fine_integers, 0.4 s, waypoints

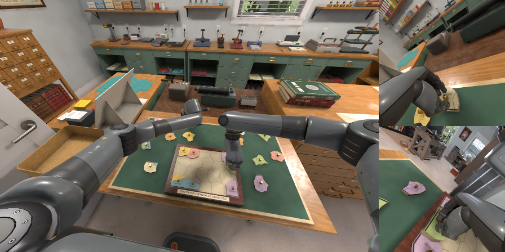R 462 -143 880, -1 0 -100, -99 -14 1, 2, tips 17 36 123, 24 55 124, 6 54 124, -14 43 56. L 738 114 866, 0 0 -100, -87 -50 0, 18, tips 17 -29 123, 25 -63 125, 6 -64 125, -13 -41 66. Base. Camera 131 13 1440, 70 11 -71, 15 -99 0
46198,-14293,87954,23666,-20589,-42,211,1723,3593,12290,2420,5478,12399,560,5432,12411,-1354,4266,5634,73820,11387,86628,27213,-15684,-62,1828,1704,-2864,12334,2490,-6253,12498,560,-6432,12474,-1314,-4054,6645,0,0,0

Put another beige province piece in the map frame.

46373,-14467,86997,23650,-20595,-42,0,1801,4581,11948,2416,5079,12246,560,4946,12165,-1344,4270,5625,73842,11356,85573,27214,-15703,-46,440,1706,-3419,12340,2356,-5193,12419,560,-5517,12384,-1333,-4051,6656,0,0,3
